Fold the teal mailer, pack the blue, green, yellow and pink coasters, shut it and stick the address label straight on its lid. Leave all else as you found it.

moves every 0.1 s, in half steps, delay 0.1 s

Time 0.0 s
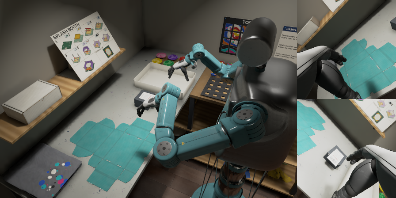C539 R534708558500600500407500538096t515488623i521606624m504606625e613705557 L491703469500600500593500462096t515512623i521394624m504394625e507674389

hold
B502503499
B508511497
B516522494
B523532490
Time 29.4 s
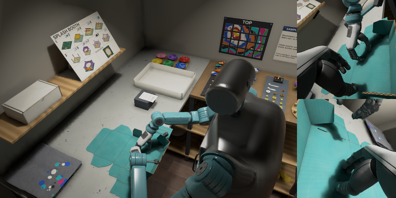C539 R478774469500600500413500451037t515521625i521575625m504572625e568732494 L468751434496599514527514405039t516480625i521426626m504426625e485715335

Ri500506501m500503501 L391534483511504504500
L392544499509500502500
Rt498504499i500505501 L395548507509500502500
Rm499504501 L412550509
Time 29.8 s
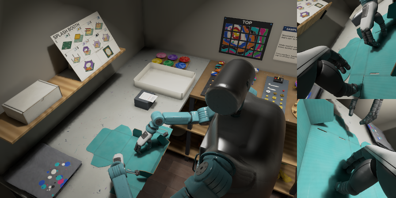C539 R478774469500600500413500451037t515521625i521575626m504572625e567732494 L444759431495597523524523406039t515480625i521426626m504426625e482711334

Ri500504501 L431550514
L452544514
L465534511
Ri500504501m500503501 L479520506
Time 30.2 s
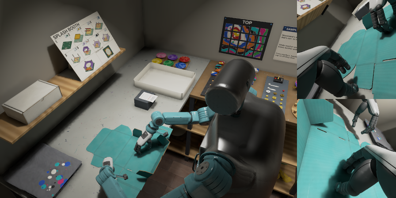C539 R478774469500600499413500451038t515521624i521574626m504573625e568732494 L434767433494597524524524406039t515480625i521426626m504426625e481713342

hold
Rt497505499
Ri500503501
hold
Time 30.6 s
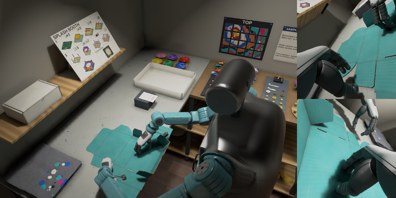C539 R478774469500600499413500451038t515521624i521574626m504573625e568732494 L432768434494597523524524406039t515480625i521426626m504426625e481714344

hold
L496504501
Rt499503500 L494506501
hold
Ri500503501 L495504503
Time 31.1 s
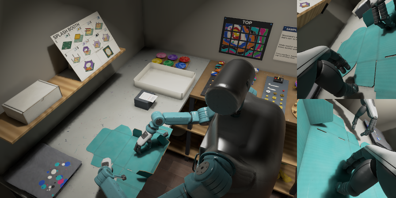C539 R478774469499600499413499451036t514522624i521573626m504573625e568732494 L432768434494597523524524406039t515480625i521426626m504426625e481714345

Rm500502501
Rt500502500
hold
L498506500
L500516500
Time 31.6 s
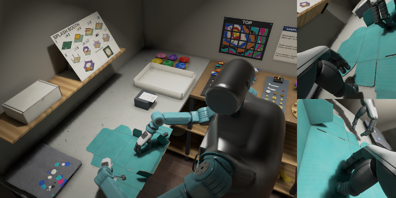C539 R478774469499600499413499451036t514522624i521573626m504573625e568732494 L431769434494597523524524406039t515480625i521426626m504426625e481714345

Rt500501501 L502524500
L502524502
Ri500503500 L501520506
Rt501501500 L503514514
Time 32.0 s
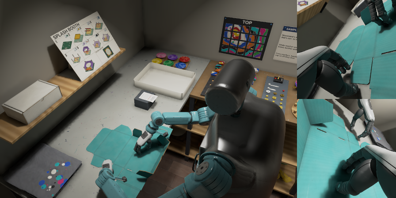C539 R478774469500600500413500451036t514522625i521573626m504573626e568732494 L432772434494597523524524406039t515480625i521426626m504426625e482715346

Rt501500500 L506508519
L509508525
L509506523t501501500
Rt501500500 L505498515t502500500
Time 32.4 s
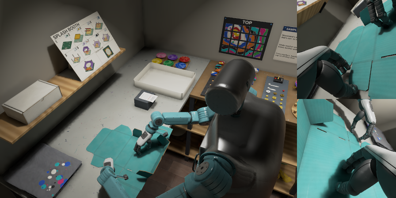C539 R478774469500600500413500451036t514522624i521573625m504573625e567732494 L434773437494597523524524406041t512482624i521426626m504426625e482716348

Ri499502500 L504492509t505498500
L502482510t506496500
Rm500502501 L504474509t507494500e492488491
Rt502500501i499502501 L505468515t508493500e491484494
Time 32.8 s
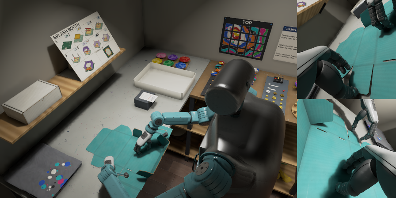C539 R478774469500600500413500451037t515521624i521573625m504572625e567732494 L434770438494597523523524406045t511485624i521426626m504426625e481715348

Ri500502501 L508464521t508492500
L512462528t509490499
L511466526t510489499
L504486507t510488499
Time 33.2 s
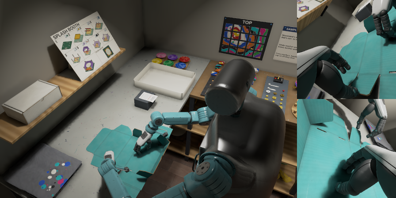C539 R478774469500600500413500451037t515522625i521573625m504572625e567732494 L435762441493597523523524406045t511486624i521426626m504426625e479712347

Ri500501501 L491508484t510488499
Rt502499500 L484530469t509490499
L481542465t506494499
L487552476
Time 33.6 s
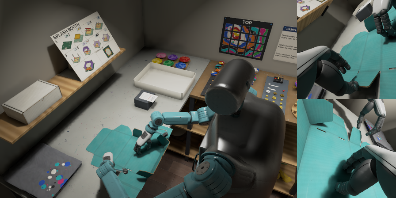C539 R478774469500600500413500451037t515521625i521573626m504573625e567732494 L434764437494597523523524406035t519475624i521426626m504426625e479711345

L495552493t501500500
L502536508t495505501
L504516518t494507501
L506500521t493507501
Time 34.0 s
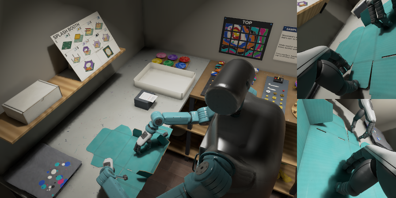C539 R478774469500600500413499451037t515521624i521573626m504573625e567732494 L433772436494597523524524406035t519476624i521426626m504426625e481715346

L506490521t495505500
L506484519t498502500
Ri500501500 L503482516
L502482512t501499500
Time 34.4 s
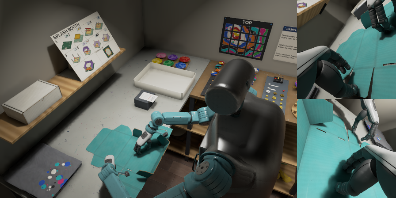C539 R478774469500600500413499451037t515521624i521573626m504573625e567732494 L435769440494597523524524406041t514481624i521426626m504426625e481715348

L502480512
L508476521
L513472532
L516474542
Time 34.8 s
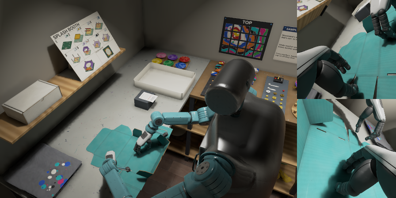C539 R477774469500600500413500451037t515521624i521573625m504573625e567732494 L437764443494597523524524406040t515481624i521426626m504426625e480713348

L517478544
Rm499501500 L520486547
L520494551e496500531
Rt502500501 L520508551e499504537
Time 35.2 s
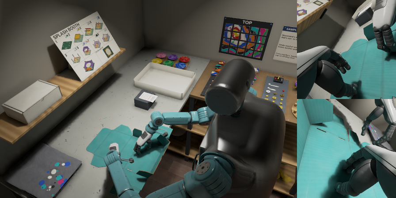C539 R477774469500600500413500451037t515521624i521573625m504573625e567732494 L441760452494597523524524406040t515480624i521426626m504426625e479713353

L520520547e505510538
L516530542
L513536534
L509538525
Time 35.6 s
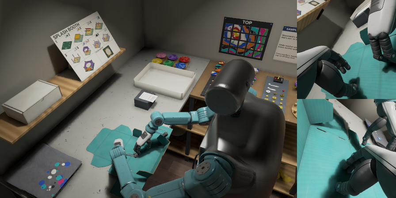C539 R478774469500600500413500451037t515521624i521573625m503573625e567732494 L446764462494597523524524406040t515480624i521426626m504426625e480715361

Rm501500501 L505536515
Ri499500501 L502524508
hold
Rt501499500
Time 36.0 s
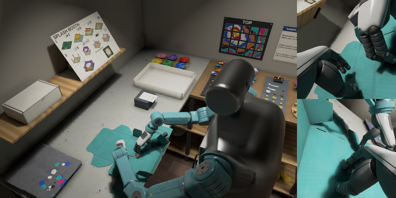C539 R477774469500600500413500451037t515521625i521573626m504573625e567732494 L447769464494597523524524406040t515480624i521426626m504426625e482717366

hold
hold
Ri500501500m500501500 L488494480
L474484450
L460480422
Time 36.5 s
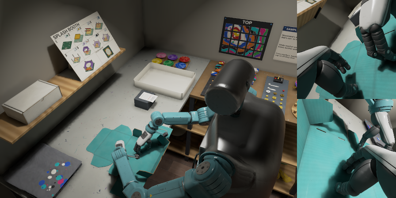C539 R477774469500600499413499451037t515521624i521572626m504573625e567732494 L446768461494597523524524406040t515480624i521426626m504426625e482717364

L451484406
L447496398
L449512398
L463530426
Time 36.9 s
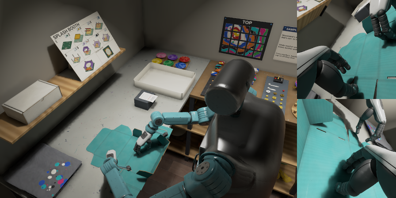C539 R477774469500600500413500451037t515521624i521573625m504573625e567732494 L436766442494597523524524406040t515480624i521426626m504426625e479713349

L481544465
Rt502500501 L496540499
L503520516
L506506519
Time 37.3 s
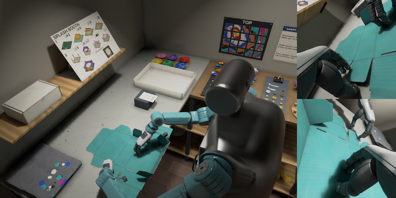C539 R477774469500600500413500451037t515521624i521573625m504573625e567732494 L433773435494597524524524406040t515480624i521426626m504426625e481715347

L506500519
Ri499500500 L506496519
L505490517
L505486515
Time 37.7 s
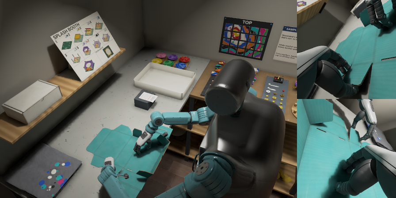C539 R477774469500600500413500451037t515521625i521573625m504573625e567732494 L434772438494597523524524406040t515481624i521426626m504426625e481715348

L505482515
L503480516t501499500e492488500
L502480512t502499500e491488498
L505478515e494490501
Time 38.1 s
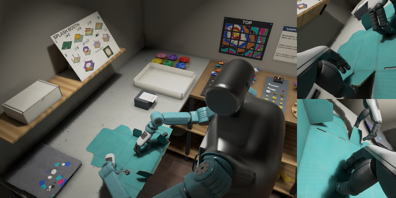C539 R477774469500600500413500451037t515521625i521573625m504573625e567732494 L436768441494597523524524406041t514481624i521426626m504426625e480714348

L509474527e493492507
Rm499500500 L514472538
L516474542t501498500
L520480547
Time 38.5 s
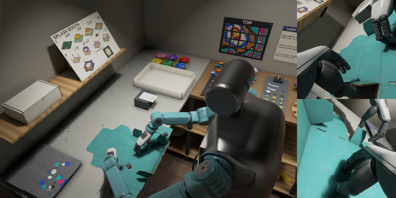C539 R477774469500600500413501451037t515521625i521573625m504573625e567732494 L438762447494597523524524406041t515481624i521426626m504426625e478712350

L520488549
Ri500500501m500500501 L521500553
Rt502499500m501500501 L520514551
L519526545
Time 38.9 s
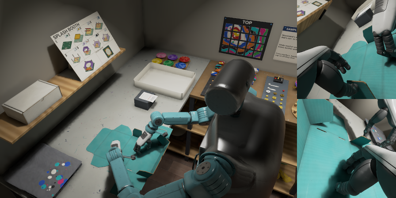C539 R477774469500600500413500451037t515521625i521572625m503572625e567732494 L443760457494597523524524406040t516481624i521426626m504426625e478712356

L516534538t500499500
L509540527
Rt501500500 L506540519
L502530512t500499500
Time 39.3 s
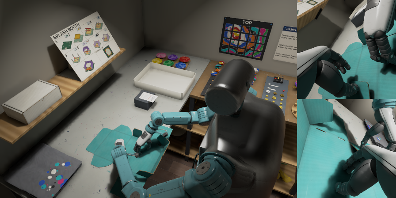C539 R477774469499600500413499451037t515521624i521572626m504572625e567732494 L447768464494597523524524406040t515480624i521426626m504426625e481716365

hold
Rt501501500m500501500 L498506502
hold
Ri500501500
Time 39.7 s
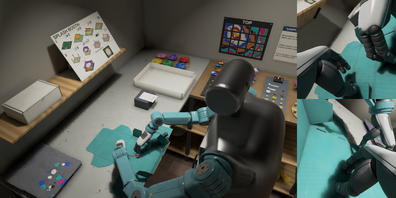C539 R477774469499600499413499451037t515521624i521572626m504572625e567732494 L447769464494597523524524406039t515480624i521426626m504426625e482716366

Rt501501501
L496496499498504500500t500496500i500504500m500503500
L490480490494518499500t500495500i500506500m500505500
L484466479488530502500
L480466469484538511500t499496500i500506500m500504500
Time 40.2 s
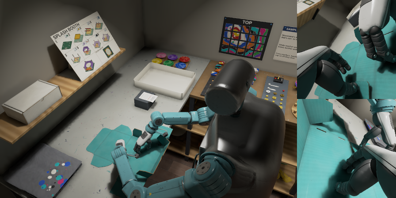C539 R478774469500600500413500451037t515521624i521573625m504573625e567732494 L446768463495597522519522404033t516477624i521429626m504428625e480715366

Ri499500500 L483478467484538522500t500496500i500506500m500504500
L483488467487534527500t500496500i500506500m500504500
L485498468489532527500t500496500i500506500m500505500
L487514468489530527500t500496500i500506500m500504500
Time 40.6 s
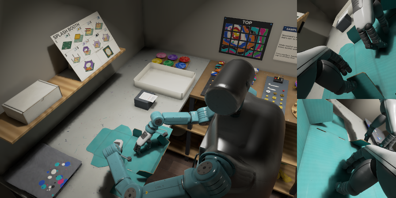C539 R478774469500600500413500451037t515521625i521573625m504573625e567732494 L443762456486598514491513401023t515472624i521436626m505433625e476709363

L490526469491528526500t500496500i500506500m500505500
L491528475492522522500t500495500i500506500m500505500
L491520484495516515500t500495500i500506500m500505500
Ri500499500 L495510493t500495500i500506499m500505500
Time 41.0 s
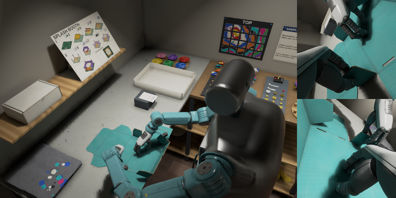C539 R478774469500600500413500451037t515521625i521573625m504573625e567732494 L440765450471595512470503405012t515468625i521443626m505439625e475708359

L498504498498502502500t500495500m500505500
Rt501500500m501500500 L498502502t500495500m500505500
Ri500499501 Lt500500499i500501500m500505500
Lt500498499m499500500
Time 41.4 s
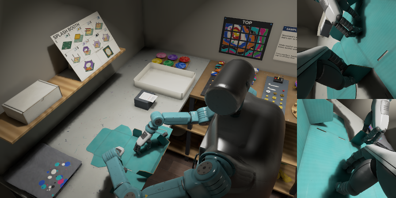C539 R477774469500600500413501451037t515521625i521573625m504573625e567732494 L440766448467594512466500406002t515463625i521448625m505445625e475708359

Rt501500500m500500501 L498502500500500498500t500492497i500505498m500500499
Rm499500500 L500496500t501487496i499507497m500501498
L504490499499500496500t501485495i499508496m500503498
L507484496499500496500t501487496i499509496m500504498
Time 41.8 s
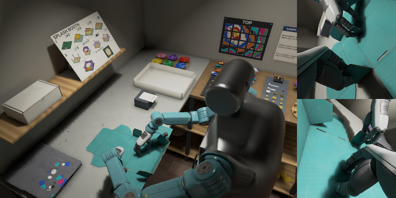C539 R477774469500600499413499451037t515520624i521572626m504573625e567732494 L440766448468594511466500406000t515461624i521448625m504446625e475708358

L513480493499500494500
L521478492496500493500
Ri499501500 L526480489496500493500
Rt501502500 L536484485496500491500e497488474
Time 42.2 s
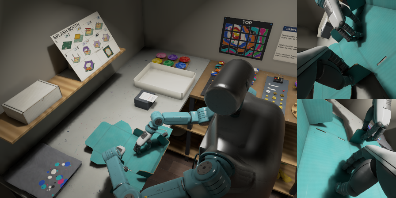C539 R477774469500600499413499451037t515520624i521572626m504573625e567732494 L443763447472595510466500406000t515461624i521448625m504446625e475707356

L541492482496500491500
L545502481496500489500
L545512481496500489500t504488496
Rt501502501 L543522481495502487500
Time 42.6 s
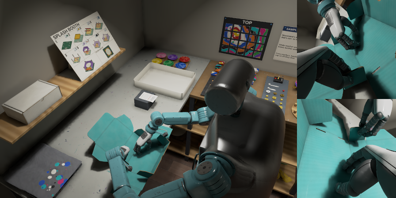C539 R478774469500600499413500451037t515521624i521572625m504573625e567732494 L452761443478597508467500406000t512461624i521448625m504446624e475706350

L539530480495502487500t507488496m500503499
L531536484496500489500
L524536489496500491500
Rt502501500 L515530493
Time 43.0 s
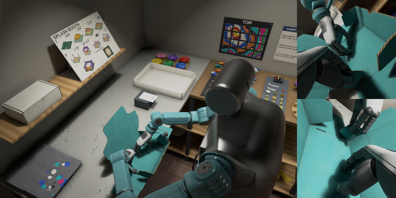C539 R478774469500600500413500451037t515521625i521573625m504573625e567732494 L458764440484598507466501406000t514461624i521448625m504447624e476707348

L509524494497500495500
hold
hold
hold
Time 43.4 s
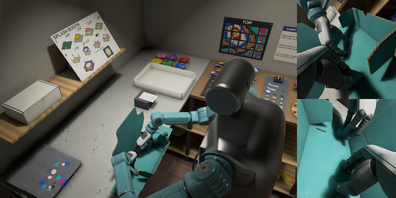C539 R478774469500600500413500451037t515521624i521573625m504573625e567732494 L461767439487599506467501406000t515461624i521448625m504447624e477709347

L498506502493488485500
L495502507490474471500
L499504516493462477500
L506510519496456489500
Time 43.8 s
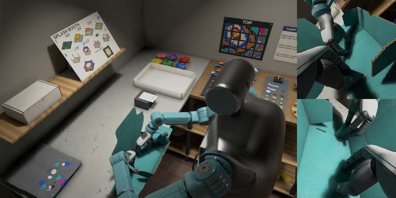C539 R478774469500600500413500451037t515521624i521573625m504573625e567732494 L460766439496600502475501403000t515461624i521448625m504446624e476709349

L509520523497456496500
Rm501500501 L507530525498462498500
L504538518498476498500
L501544506t502488496i499510496m500501500
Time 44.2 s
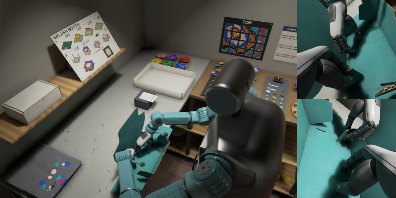C539 R478774469500600500413500451037t515521624i521573625m504573625e567732494 L462768444500600500504500400000t516461624i521448625m504447624e478711351

Rt502501501 L500546500497498496500
L498544498496500493500
L496540499494500489500
Rm499500500 L496536499492500489500e498500519
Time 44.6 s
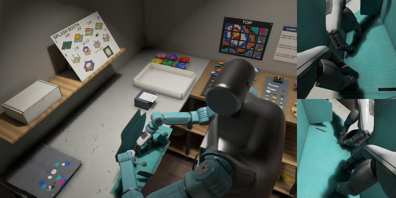C539 R478774469500600500413500451037t515521625i521573625m505573625e567732494 L462774445502600500508499400000t517461624i520449625m504448624e479713353

Rm499499500 L498534498492500491500t500487495i500508497m500501499
Rt502500500 L497534496
hold
Ri501499501
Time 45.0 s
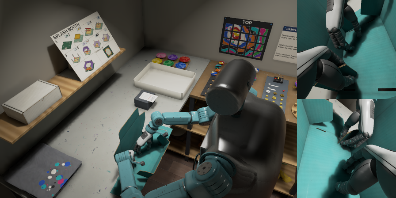C539 R478774469500600500413500451036t515522625i520573625m504573625e567732494 L462774445506600498508497400000t517462624i521449625m504449623e478712355

Rt502500500
R507522505t502494500i501505500m500505500
R509498502t502487500i500513500m500511500
R511466506500504500500t502480499i500519499m500512500
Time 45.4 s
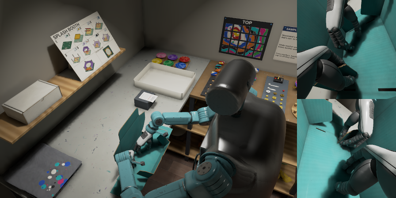C539 R478774469500600500413500451037t516521624i521573626m504573625e567732494 L462774445506600498508497400000t517462624i521450625m504449623e478712355

R515428513494512511500t499486499i500516499m500513499e529506513
R523406524491520518500t498495500i500505500m500507500
R533400530490528522500i500498500
R544414546491538528500
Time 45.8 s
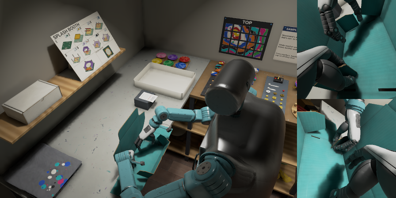C539 R482761472493600497409493458071t516504624i521592625m504588625e573733497 L462774445506600498508497400000t517463624i521450625m504449623e478712355

R562442565494550532500
R577468580498558531500e636528475
R584482585498562531500e643524449
R582500582500564531500e638518417
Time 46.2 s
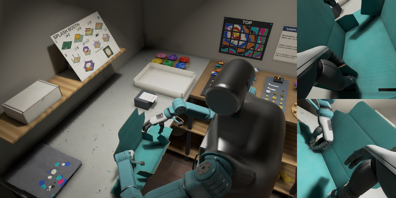C539 R494747484471596499405471490069t515505625i521588625m504589625e595737497 L462774445506600498508497400000t517463624i521450625m504450623e478712355

R578524576504564530500e623514382
R573554567507566525500e598508350
R564582555508566519500e567498344
R551594541509556513500e531492361
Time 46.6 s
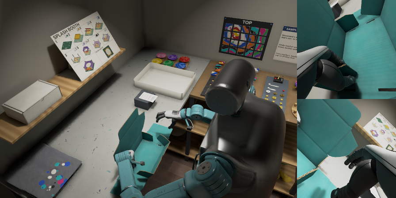C539 R510750500454587518419451531068t515505625i521588625m504588625e620740474 L462774445506600498508497400000t517463624i521450625m504449623e478712355

R536592527508542511500e504492385
R518582517505526507500e485496417
R502572508503512504500e478500453
R487554507502504502500e477504488
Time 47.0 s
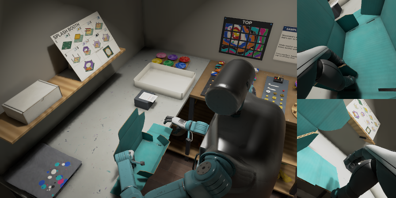C539 R519767507456582536436443552068t515505625i521588625m504588625e623739451 L462774445506600498508497400000t517463624i521450625m504449623e478712355

R472530512e477510519
R464510515e478514535
R465500517500502498500e479514539
R474492513500506500500e483508528
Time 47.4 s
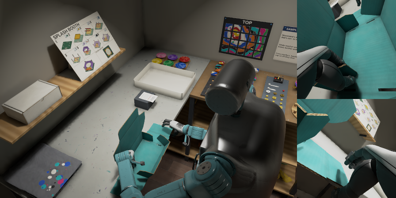C539 R514774509455581538438441552068t515505625i521588625m504588625e618741453 L462774445506600498508497400000t517463624i521450625m504450623e478712355

R487482509502512502500e490502512
R496470503503516504500e495500497
R500456500505516505500t500501500e496500489
R499446494507518507500e493502487
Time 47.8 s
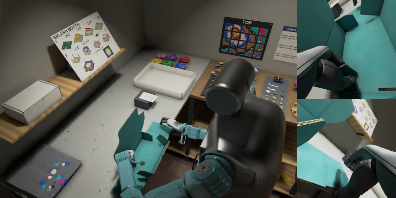C539 R512770511457580543443440556069t515504624i521588625m504588625e616742456 L462774445507600498508497400000t517463624i521450625m504449623e478712355

R495440487510522508500t500502500e488502490
R492436479510524508500e481504496
R486438472509522506500e476504501
R483446467505516503500e471506508
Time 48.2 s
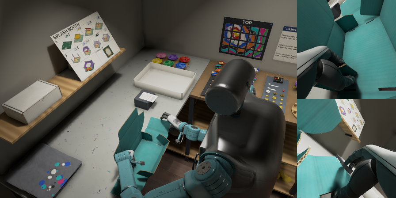C539 R512757508460574554455433559069t514504624i521588625m504588625e614742454 L462774445507600498508497400000t517463624i521450625m504449623e478712355

R478452462500510500500t501503500e467508517
R473468458493502495500e466508525
R467490456486494491500t502503500e466508533
R465510456481482485500e473506548
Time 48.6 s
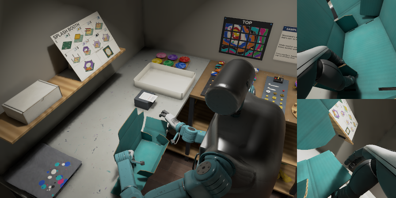C539 R508747501464574557460433562068t514505624i521588625m504588625e607744457 L462774445507600498508497400000t517462624i521450625m504449623e478712355

R464528460478468482500e484504573
R472530471483468485500t503500500e493500569
R485518487490482492500e497498537
Rt503499500e500500510
